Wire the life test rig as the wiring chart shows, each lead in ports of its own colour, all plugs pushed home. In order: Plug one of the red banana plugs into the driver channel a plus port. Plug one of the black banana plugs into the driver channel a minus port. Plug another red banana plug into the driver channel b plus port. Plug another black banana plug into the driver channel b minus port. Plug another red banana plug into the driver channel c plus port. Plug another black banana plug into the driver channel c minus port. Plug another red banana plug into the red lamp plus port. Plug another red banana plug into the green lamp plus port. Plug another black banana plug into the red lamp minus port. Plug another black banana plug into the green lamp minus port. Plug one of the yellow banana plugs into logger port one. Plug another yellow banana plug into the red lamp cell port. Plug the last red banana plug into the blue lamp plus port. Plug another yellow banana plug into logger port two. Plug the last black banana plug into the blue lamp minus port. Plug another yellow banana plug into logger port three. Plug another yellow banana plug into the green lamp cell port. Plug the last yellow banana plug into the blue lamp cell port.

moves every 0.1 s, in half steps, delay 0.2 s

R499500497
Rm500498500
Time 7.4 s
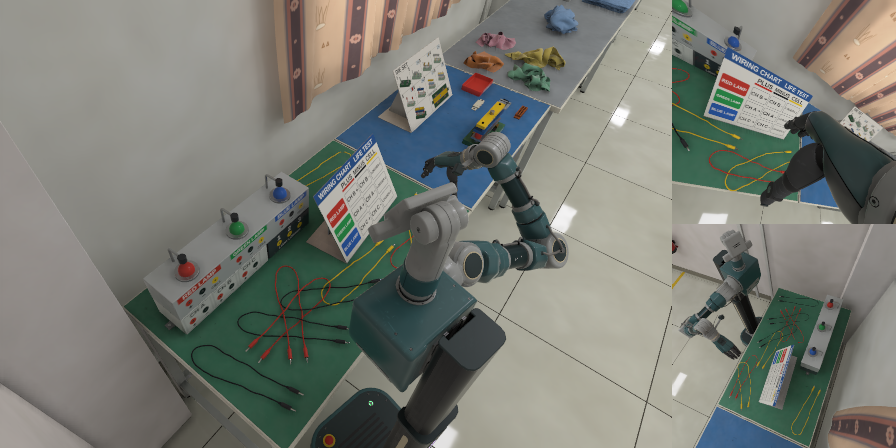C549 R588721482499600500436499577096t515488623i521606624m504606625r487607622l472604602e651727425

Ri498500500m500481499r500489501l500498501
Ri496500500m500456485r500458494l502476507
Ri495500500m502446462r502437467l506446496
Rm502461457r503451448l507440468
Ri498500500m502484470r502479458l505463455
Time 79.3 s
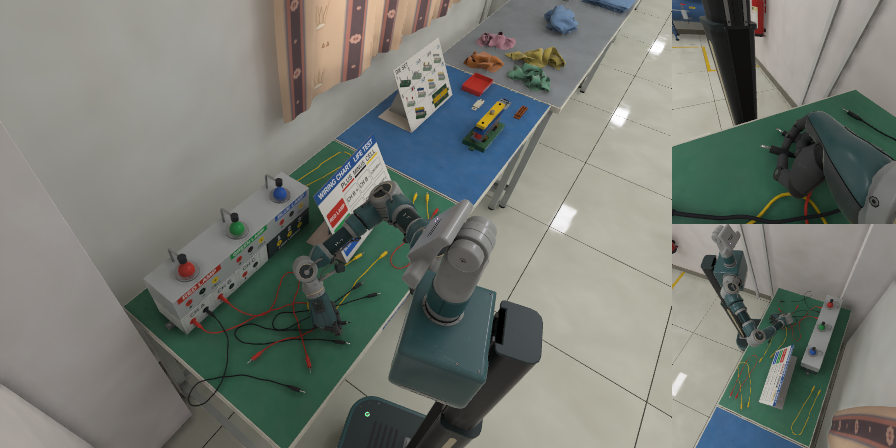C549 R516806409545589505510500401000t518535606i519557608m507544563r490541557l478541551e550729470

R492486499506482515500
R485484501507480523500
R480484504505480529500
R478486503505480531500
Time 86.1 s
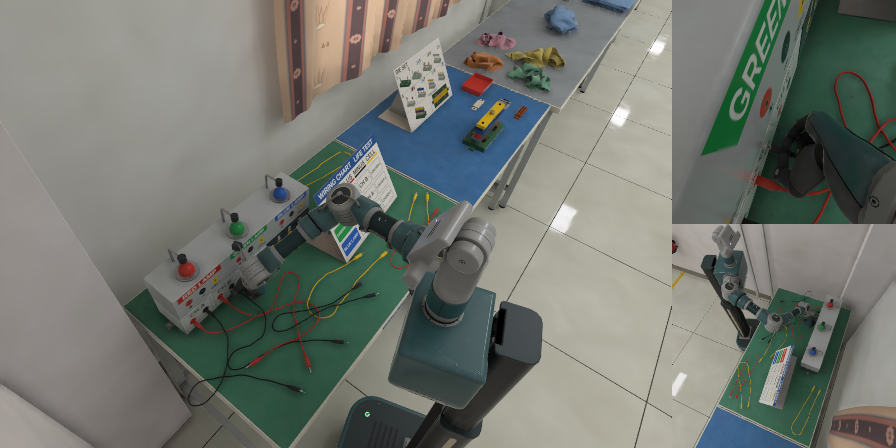C549 R433804437434574488552557564000t517536605i519557607m507545563r490543557l478542551e518720456

R483494513
R482492515
R486492512
Rt504520487i505480485
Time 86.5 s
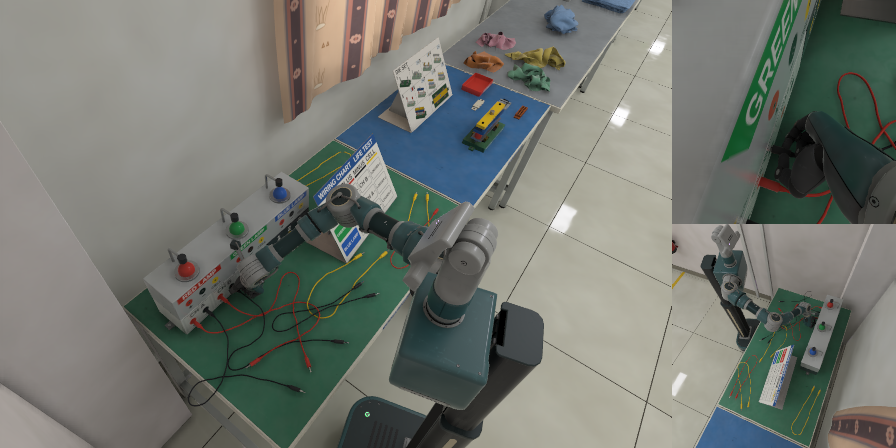C549 R432804438434574488552557564000t517536605i519557608m507545563r490543556l478542551e517720455

hold
hold
R495496503t504518489i504481487
R501500496t502509496i502491495
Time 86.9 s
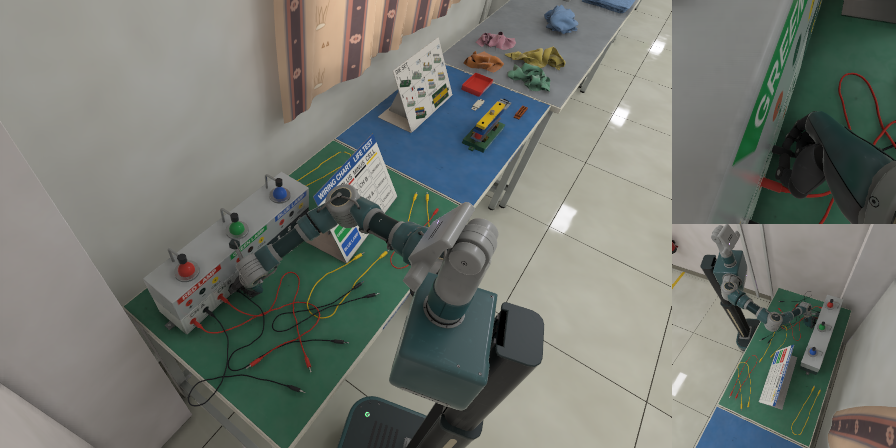C549 R431804438434574488553557563000t515537605i518557608m507545563r490543556l478542551e517720455

R504500495t500499500i500499500
R505496497i499500500
R513480498502502501500i500501500
R528460499503506499500t500499500i500502500
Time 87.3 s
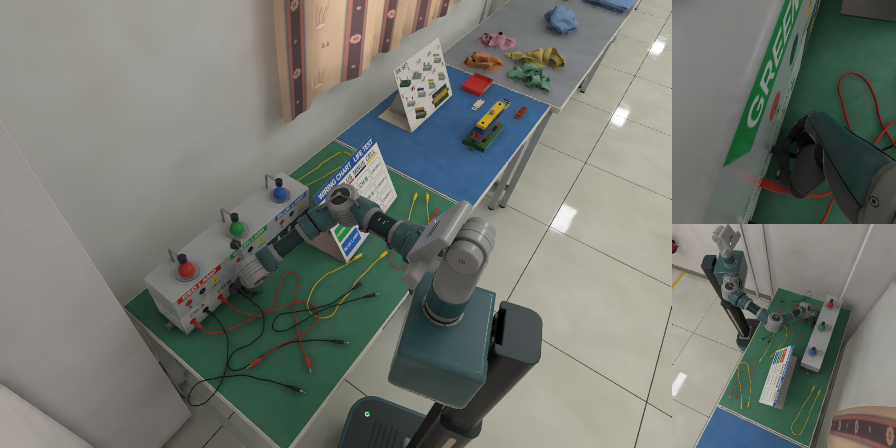C549 R432804438434574488552557563001t516535606i518557608m507545563r490543556l478542551e518720456

R552440494503514499500t500496501i500503499
R572430492503524499500t501494500i499508499m500499504r500499504l501498502
R587438499503530499500t501496500i499506500m500500506l501497503
R594452509500534500500t501498500m500500506r500497504l500498505e549470537
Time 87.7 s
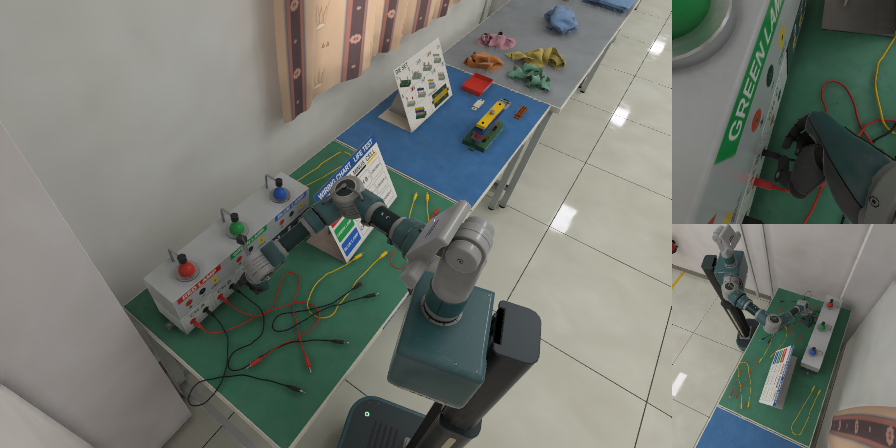C549 R441793438433574496559556559007t516531606i518561608m507545564r490542557l478541552e523714461

R598468521500536500500m500500506r500499505e557480538
R600480528499536502500t501499500m500499505r500499505l501500503e564490536
R600488535499534502500r500500504l501500502e569496533
R600494537499534502500
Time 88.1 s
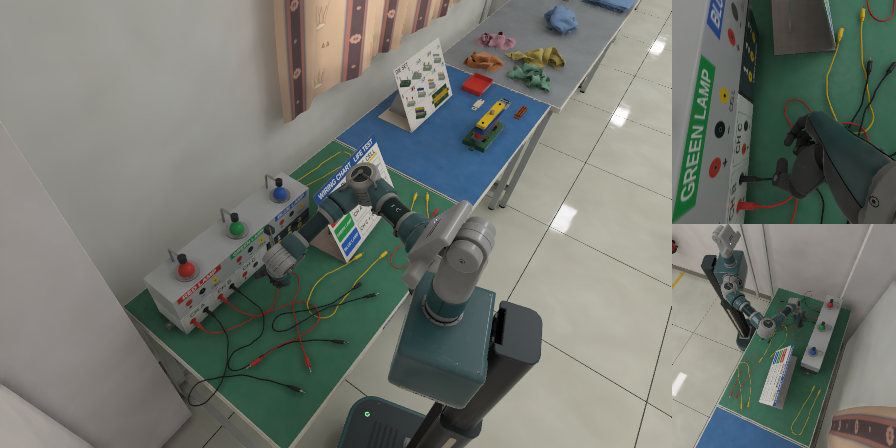C549 R461786442434574513571556543010t517529606i517565608m507544572r490540563l478539557e535710469

R599498538502534501500m500500501l500500502
R596502542503532499500r500500501
R593504543503532499500
R593506545503530499500
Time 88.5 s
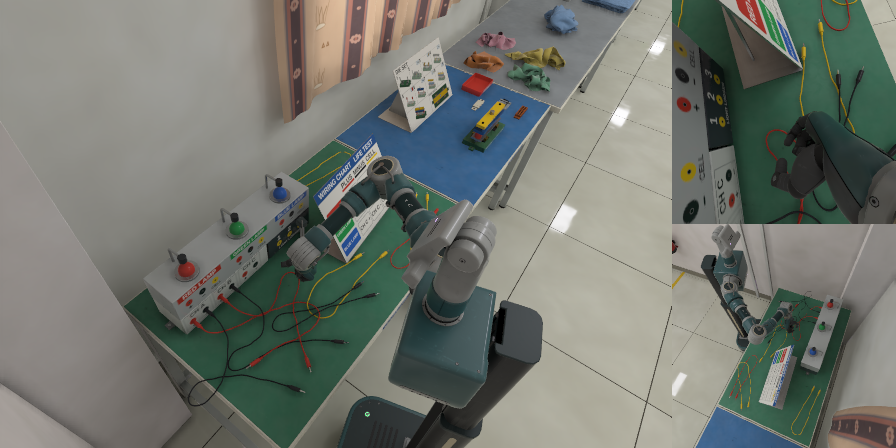C549 R481785451438573529578557526011t517528606i517565608m507544574r490540566l479539559e550709475

R593506545503530499500
R594508547501530496500
R591508549501528496500
R590508548502526494500
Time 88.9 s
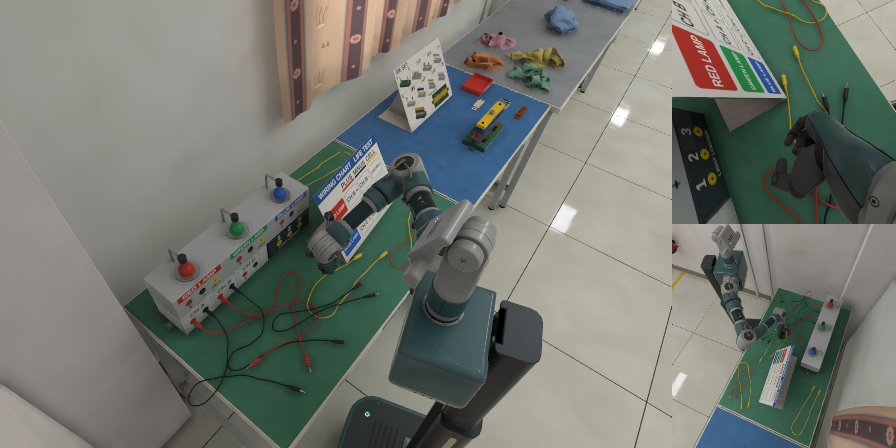C549 R501786462446573542582556509011t517528606i517565608m507544574r490540566l479539559e567708477

R590510548502526494500
R590510548502526494500
R591510551502524492500
R591510551501524492500
